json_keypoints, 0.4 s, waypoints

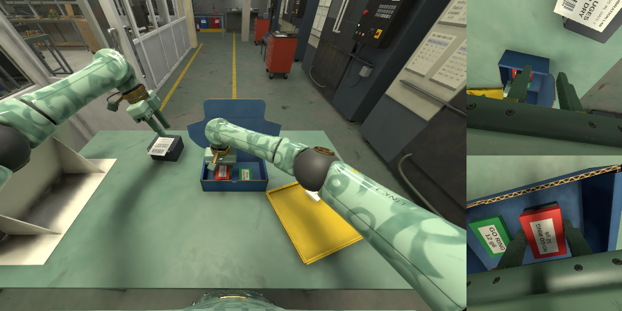R 529 43 45, -1 -1 -100, 1 100 -1, 56. L 594 248 212, 0 -32 -95, 100 -1 0, 40. Base. Head 0 46. Camera 139 0 549, 69 0 -72, 0 -100 0
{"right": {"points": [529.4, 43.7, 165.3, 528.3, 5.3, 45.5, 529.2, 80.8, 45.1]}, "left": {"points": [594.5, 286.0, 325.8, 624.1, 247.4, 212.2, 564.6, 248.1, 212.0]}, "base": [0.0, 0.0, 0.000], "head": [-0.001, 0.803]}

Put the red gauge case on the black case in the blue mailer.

{"right": {"points": [529.3, 43.0, 151.7, 528.4, -1.5, 32.0, 529.1, 86.0, 31.4]}, "left": {"points": [594.2, 286.6, 325.9, 623.9, 247.9, 212.3, 564.4, 248.6, 212.1]}, "base": [0.0, -0.2, 0.000], "head": [0.001, 0.803]}
